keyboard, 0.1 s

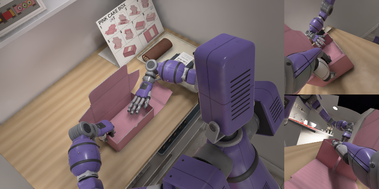R -13 1164 772, -4 86 -50, -49 -46 -74, 28, tips 51 105 74, 27 144 97, 4 154 102, -18 145 97. L -182 1125 592, -1 100 5, -67 3 -74, 7, tips 16 -34 124, 23 -56 124, 6 -55 124, -11 -43 54. Base. Camera 1178, -2 80 60, 100 2 0

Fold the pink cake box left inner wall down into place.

R> z2 L> x6 thumb 0 1 1
